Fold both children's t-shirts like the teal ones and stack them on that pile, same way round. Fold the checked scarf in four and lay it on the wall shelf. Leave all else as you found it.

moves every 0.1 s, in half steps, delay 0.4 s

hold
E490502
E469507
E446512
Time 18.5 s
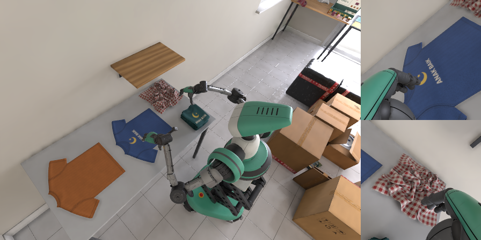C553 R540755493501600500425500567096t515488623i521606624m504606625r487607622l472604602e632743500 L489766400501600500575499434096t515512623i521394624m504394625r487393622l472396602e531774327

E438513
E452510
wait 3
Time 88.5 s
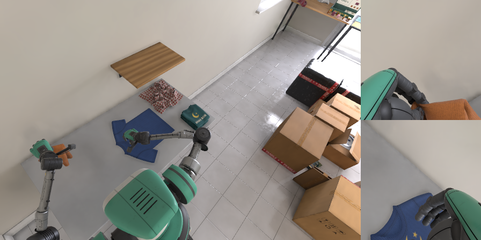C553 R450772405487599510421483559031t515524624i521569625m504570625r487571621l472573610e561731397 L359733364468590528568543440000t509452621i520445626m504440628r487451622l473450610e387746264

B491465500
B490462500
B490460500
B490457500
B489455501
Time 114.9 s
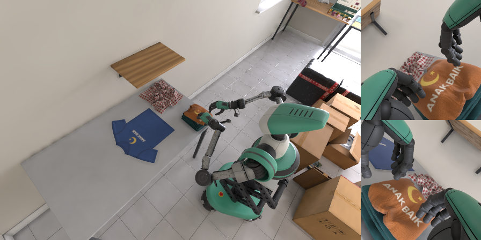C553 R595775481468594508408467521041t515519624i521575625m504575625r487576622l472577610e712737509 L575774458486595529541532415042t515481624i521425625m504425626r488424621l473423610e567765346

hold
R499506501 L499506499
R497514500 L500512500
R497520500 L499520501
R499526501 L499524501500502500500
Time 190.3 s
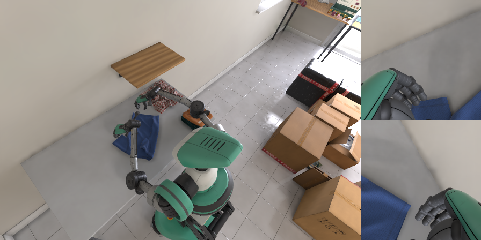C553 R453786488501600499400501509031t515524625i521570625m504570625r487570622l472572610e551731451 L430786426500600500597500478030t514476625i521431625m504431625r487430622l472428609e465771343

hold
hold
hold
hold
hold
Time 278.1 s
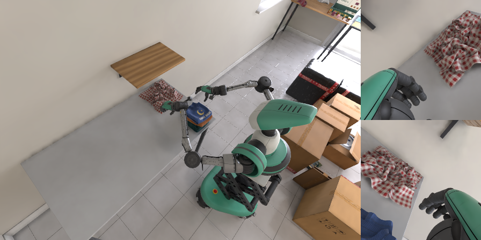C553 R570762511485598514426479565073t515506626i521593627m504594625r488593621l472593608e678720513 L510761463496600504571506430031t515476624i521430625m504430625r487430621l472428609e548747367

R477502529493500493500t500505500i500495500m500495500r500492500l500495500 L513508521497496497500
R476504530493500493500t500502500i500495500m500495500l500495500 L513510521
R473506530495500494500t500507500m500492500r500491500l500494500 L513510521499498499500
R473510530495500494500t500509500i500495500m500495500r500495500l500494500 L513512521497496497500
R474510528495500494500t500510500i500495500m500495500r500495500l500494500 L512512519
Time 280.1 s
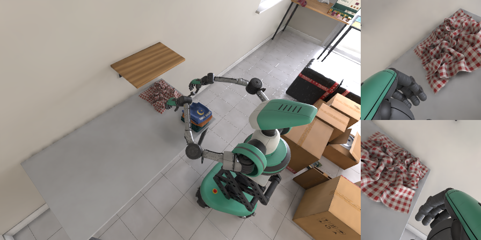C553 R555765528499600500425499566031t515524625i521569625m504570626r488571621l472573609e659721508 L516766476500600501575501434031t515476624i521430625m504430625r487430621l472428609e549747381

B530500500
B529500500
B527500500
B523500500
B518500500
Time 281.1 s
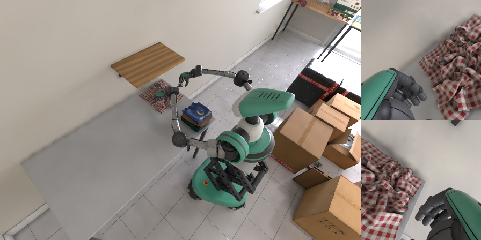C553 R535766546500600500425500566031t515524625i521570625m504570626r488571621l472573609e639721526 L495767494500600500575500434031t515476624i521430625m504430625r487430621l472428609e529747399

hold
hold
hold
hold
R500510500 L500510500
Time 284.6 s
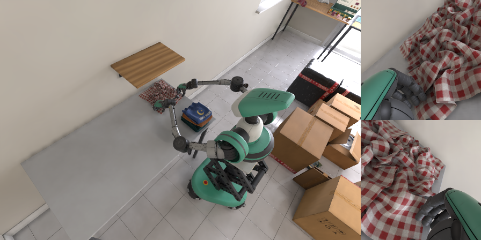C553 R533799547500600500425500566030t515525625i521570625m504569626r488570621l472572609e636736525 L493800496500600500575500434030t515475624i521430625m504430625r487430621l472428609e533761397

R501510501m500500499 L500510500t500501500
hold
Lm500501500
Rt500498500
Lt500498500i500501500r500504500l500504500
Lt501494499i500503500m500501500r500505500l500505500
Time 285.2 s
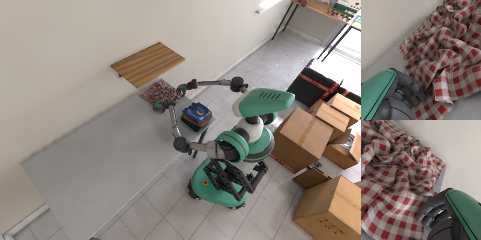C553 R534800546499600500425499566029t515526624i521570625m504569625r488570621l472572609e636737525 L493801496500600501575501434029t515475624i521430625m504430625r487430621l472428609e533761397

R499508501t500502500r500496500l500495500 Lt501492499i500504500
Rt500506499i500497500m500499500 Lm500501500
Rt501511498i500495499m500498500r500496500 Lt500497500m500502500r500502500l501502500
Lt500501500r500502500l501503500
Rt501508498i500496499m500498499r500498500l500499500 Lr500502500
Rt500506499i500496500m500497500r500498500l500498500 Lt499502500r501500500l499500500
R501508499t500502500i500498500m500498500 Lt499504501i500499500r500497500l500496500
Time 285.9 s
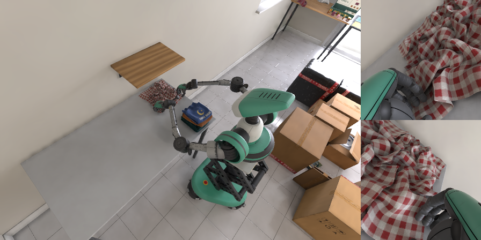C553 R533800546499600500425500566028t515526624i521569625m504569625r488567621l472568609e636737525 L493801496500600501575501434021t516469623i521433625m504432625r487435621l472433609e533761397

Rt499489503i500504502m500501502r500504500l500503500 Lt499504501m500499500r500495500l500495500
Rt499490503i500503502m500501502r500503500l500503500 Lr500498500l500498500
R501510501t499491502r500502500 L500510500t500498500i500502500m500501500r500504500l500504500
Rt499493502i501503501 Lt501493499i500505499m500502500
R501510501t500493502 Lt501488497i500508498m500504499
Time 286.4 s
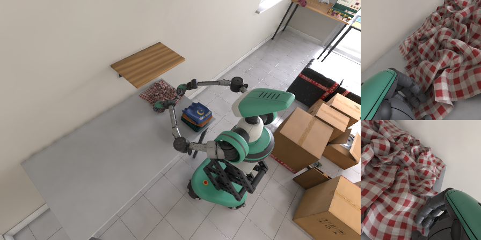C553 R533800547499600501425499566011t516538622i521563624m504565624r488564621l472566609e636737525 L493801496499600501575501434021t515470623i521434625m504434625r488436621l472435609e533761397

Rt500496501i500501500m499500500r500498500l501497500 Lt501486496i500508498m500504499
Ri500501500m500499500l501498500 Lt501488496i500507498m500504499r500501500l500501500
Rt500498501i500499500m500498500r500498500l500498500 L500508500t501490497i500506499m500503500r500502500l500502500
Rt500504499i500498499r500494500l500495500 Lt501492497i500505499m500503500
Rt501511497i500494498m500498499 L500508500t500494498r500502500l500502500
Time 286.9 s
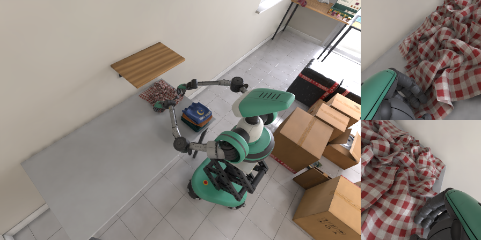C553 R533800547499600501425499566018t515532624i521564625m504565625r488566621l472568609e636737525 L493801496500600501575501434011t516463622i521438624m504436624r488438621l473436609e534761397

R500510500t501516495i500492498m500496499r500495500l500495500 Lt500496499r500502500l500502500
Rt501515495i500492498m500496499 L500510500t500497499i500504499r500502500l500502500
Rt502515494i499492498m500496499 L500510500m500501500r500502500l500502500
Rt501507498i499495499r500498500l500498500 Lt500495498i499505499m500502500
R500508500t499488505i500504502m500502502r500501500l500501500 L500510500t501490496i499507498m500503500r500501500
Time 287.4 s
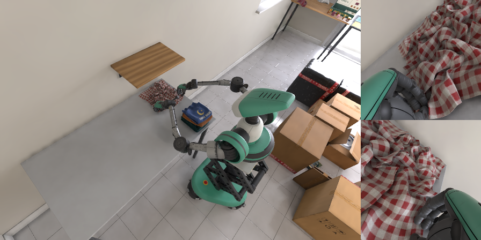C553 R533800547499600500425499566012t516535623i521561624m504562625r488561622l472563609e636737525 L493801496500600501575501434000t517456620i521442624m504440623r488440621l472438609e534762397

Rt499491504m500503502r500498500l500498500 Lr500501500l500501500
R501510501t500501500i500499500m500499501r500498500l500498500 Lr500501500
Rt500495502i500502501m500500501r499500500l501500500 Lt501487495i500509497m500503499r500501500l500501500
Rt500498501m500501501r500498500l501499500 Lt502485494i500510497r500501500l500501500
Rt500503499i500499500m500501500l500499500 Lr500501500l500501500
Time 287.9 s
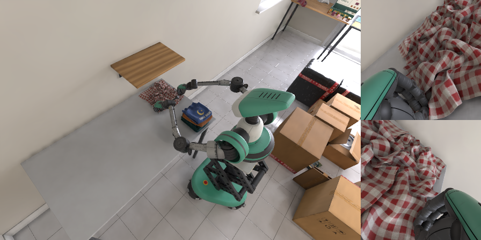C553 R533800547499600501425499566000t515543622i521556624m504558624r488558621l472560609e636737525 L493801496500600501575501434000t516456621i521443624m504442623r488443621l472441609e534761397

Rt501510497i500496499m500499500l500498500 L499510501t502486494m500503499r500502500l500502500
Rt501511495i500495498m500498499 Lt502485493i499512496
Rt502515493i500493497m500496499l500499500 Lt502484493m500504499
R500510500t502513494r500499500l500499500 Lr500501500l500501500
R499502501500500500500t500490504i500503502m500501502r500501500l500501500 L499502501500500500500
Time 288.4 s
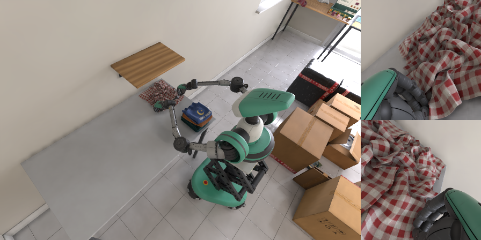C553 R533800547499600501425499566000t516543622i521556624m504557624r488555622l472558609e636737525 L493801496499600501575501434000t516456621i521443624m504444623r488444621l472442609e534761397

Rt500490504i500501502m500501502l500502500 Li499512496r500501500l500501500
Ri500502501m500503501l500501500 Lt502484493m501504499r500501500l500501500
Rt501505499i500499500m500499500r500497500l500497500
Rt502514495i500495498m500496499l500496500 Li499512495r500501500l500501500
Rt502518492i499492497m500494498 Lr500501500
Rt499493502i500501501m500502501r500501500l501500500 Lt501493497i500509497m500502499l500501500
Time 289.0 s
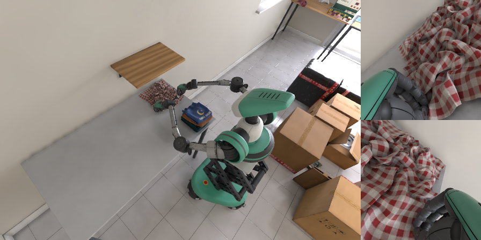C553 R533800547498600501425498566000t515542623i521556624m504555625r488555622l472558609e636737525 L493801497499600501575501434000t516455621i521444625m504445623r488446621l472445609e534761397

Ri500500501m500503501r500504500l500504500 Lt501495498i500508497r500501500
Rl500504500 Lt502486493i499514494m500504498
Ri500501501r500502500 Lt504479488i498517492m500506497
Rt500496501
Rt500495501 Lt505480489
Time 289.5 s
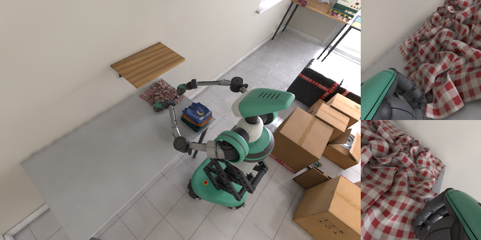C553 R533800547498600501425498566000t515544623i521556625m504554624r488554622l473555609e636737525 L493801497499600501575501434000t516451620i521444625m504446624r488448622l472446609e534761398

Rt501495501
Rt501495501 Li503518493
Rt501495501i500503500 Lt505479488l500501500
Rt500495501 Lr500501500
Rt500495501 Li501518492m501506498
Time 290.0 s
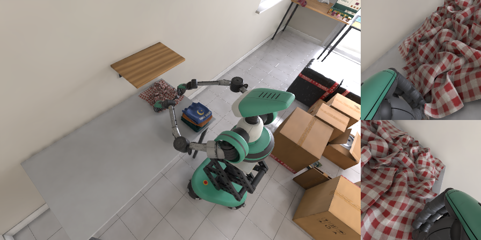C553 R533800547498600501425498566000t515540624i521555625m504556625r488556622l472558609e636737525 L493801497499600501575501434000t513450620i517444625m504448623r488448621l472446609e534761398

R501502499t500495502i501502501
R501496499t500493502i501503501m500502500r500502500l500502500
R503490497501500501500t500491501i501505500m500503500r500503500l500503500 Lt503484491i495509496r500501500l501501500
R502486496t500496500i500500499m500501500r500501500l500501500 Lt502488494i495505498
R503486497501500501500t500497499i499503499m500505500r500505500l500505500 Li496506497m500505498
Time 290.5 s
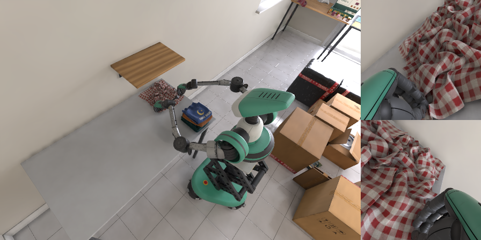C553 R533800547499600501425498566002t515539624i521556625m504556625r488556622l472558609e636737525 L493801497499600501575501434000t514449619i522446625m504448623r488449621l472447609e534761398

R503492497503500503500t500502499i499500500m500502500r500502500l500502500 Lt504489493i497510495m500506498l500501500
R504496499504500504500t500497499i500506500m500507500r500507500l500507500 Lt504489493r500501500
Rt500499500i500503501m500503501r500503500l500502500 Lt504489493
R501498499503500503500t500495500i500506500m500506500r500506500l500506500 Li498511495
R501498499504500504500t500498500i500503500m500503500r500503500l500502500
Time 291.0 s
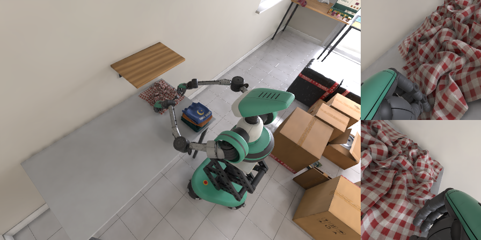C553 R533797546498600502425497566013t515531625i521559625m504558625r488559622l472561609e637736526 L493801497500600501575501434000t514441616i522452623m504448623r488450621l473448609e534761398

R504500499504500504500t500495500i500505500m500506500r500506500l500506500
R504502499t500494500i500506500m500506500r500505500l500506500 Lm501506497
R503506497501500501500t500495500 Lt504488493
R501512499m500502500r500502500
R501512499
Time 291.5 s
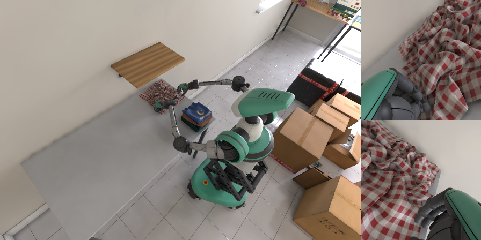C553 R534797546494600505425492566023t515528624i521566625m504566625r488567622l472568609e640736527 L493801497500600501575501434000t514441616i522453623m504449624r488451621l473449609e534761398

Ll500501500
hold
hold
R500500500
R499504501
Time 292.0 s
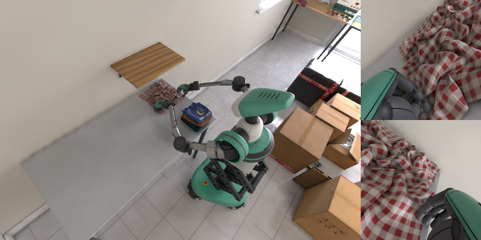C553 R535799546493600506425490566034t515522624i521572625m504572625r488572622l472574609e641737527 L493801497499600501575501434000t514441617i522453623m504449624r488451621l473449609e534761398

R499510501
R500512500
R500514500
R500514500 Lm501507497r500501500
R500512500
hold
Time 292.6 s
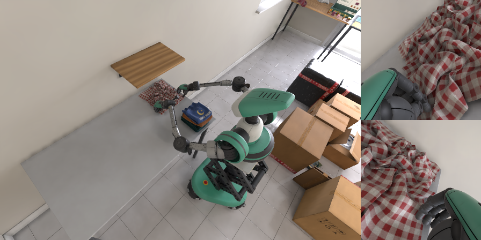C553 R534799546492600506425490566034t515522624i521572625m504571625r488572622l472574609e640737527 L493801497499600501575501434000t514441617i522453623m504449624r488451621l472450609e534761398

R501510501t502499501
Li497511494
hold
R500510500 Lt504488492i496510495
Li496506497
Lt503489493
R500508500
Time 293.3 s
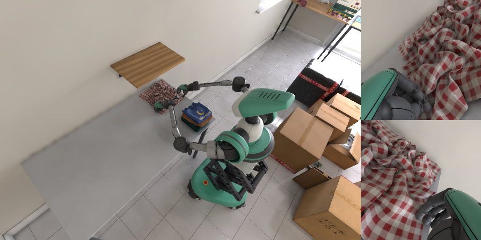C553 R534799546493600506425490566034t515523624i521572625m504571625r488572622l472574609e640737527 L493801497499600501575501434000t516440616i524455622m504449624r488452621l472450609e534761398

Rt502498501 Li496508496
hold
Li498510495
R500510500t502498500
hold
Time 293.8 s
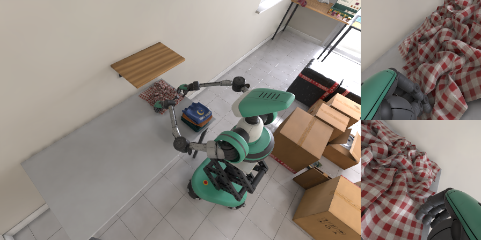C553 R534799546493600506425490566034t515523624i521572625m504571625r488572622l472574609e640737527 L493801497499600501575501434000t515439616i523455622m504450623r488452621l472450609e534761398

hold
Rt501500500r500498500l500498500
Rt501505499i500498499m500498499r500495500l500494500
Rt500502500i500497500m500497500r500497500l501497500
Rt500505500m500498500r500496500l501496500
Rt501514497i500493499m500497499
Rt500500501i500499500m500499500r500501500l500501500
Rt500503500i500497500m500498500r500497500l500497500
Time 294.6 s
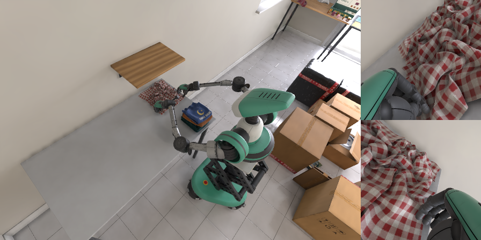C553 R534799546493600506425490566033t515523624i521571625m504571625r488570622l472572609e640737527 L493801497499600501575501434000t512439615i519454622m503449624r488452621l472450609e534761398

R499506501t501506499i500496500m500496500r500496500l500496500
Rt500495501i500500501m500499500r500498500l500498500
R500508500t500501500i500499500m500499500r500497500l500497500
R500508500t499495502i500499500m500498500r500499500l500499500
Rt500498501m500499500r500496500l500496500
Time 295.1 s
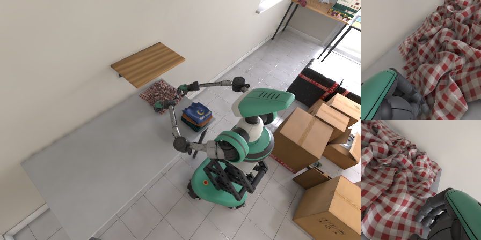C553 R534800546492600506425490566020t515532623i521566625m504567625r488566622l473568609e640738527 L493801497499600501575501434000t512439615i519454622m503449624r488452621l472450609e534761398

Rt501507498i500493498m500497499
R500510500t500496501i500499500m500499500r500501500l500501500
Rt500500501i500499500r500499500l500499500
Rt500506498i500497499m500498499
Rt499494502i500501500m500501500r500499500l500499500
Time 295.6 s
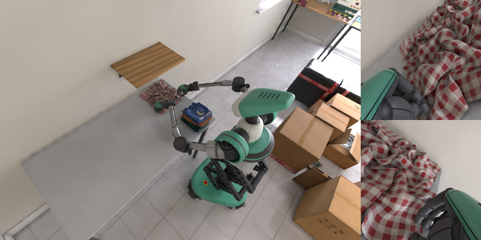C553 R534800546492599506425490566014t515535623i521563625m504564625r488562622l472564609e640738527 L493801497499600501575501434000t512439615i519454622m503449624r488452621l472450609e534761398

Rt500503499i500496499m500498499r500497500l500497500
R500506500t499492503i500502501m500500501r500502500l500502500
R500508500t500496502m500501501r500499500l500499500
R501510501t501504499i500498499m500499500
Rt501511496i500493498m500496499r500498500l500498500
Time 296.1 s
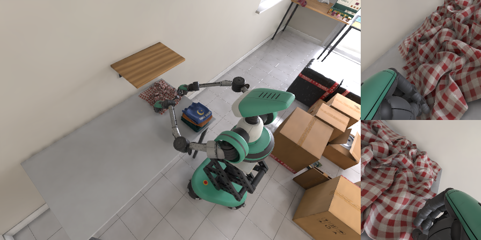C553 R534800546492599506425490566006t516540621i521560624m504563624r488560622l472562609e640738527 L493801497499600501575501434000t512439615i519454622m503449624r488452621l472450609e534761398

Rt501507498i500495499m500497499
Rt501513495i499492498m500496499r500499500
Rm500497499r500498500l500498500
R500510500t501509496
Rt500488505i500502502m500500502r500501500l501500500
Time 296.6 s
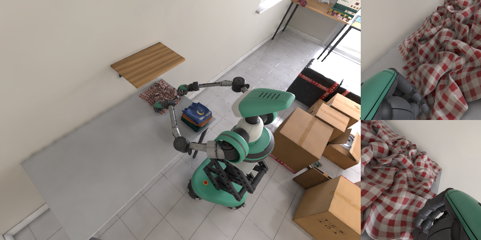C553 R534800546492599507425490566001t516544621i521557624m504561624r488559622l472561609e640738527 L493801497499600501575501434000t512439615i519454622m503449624r488452621l472450609e534761398

Rt500492503i500502501m500503502r500498500l500499500
Rt500490504i501503502m500502502r500501500l500501500
Rt500491503i501502501m500500501l500501500
Rt500493503i501500501m500498501r500499500l500499500
Rt500498501i500499500m500499500r500496500l500496500
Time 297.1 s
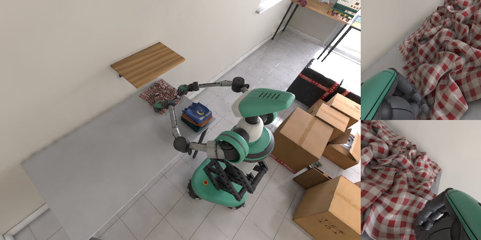C553 R533800546492599507425489566000t515544621i520555624m504558624r488558622l473559609e640738527 L493801497499600501575501434000t512439615i519454622m503449624r488452621l472450609e534761398

Rt501507498i499494498m500498499r500495500l500495500
Rt502513495i499491496m500496498
Rt502515494i499490496m500496498
Rt504523488i499486494m500494497
Rt505523487i499485493m500494497r500499500l500499500
Rt505523487
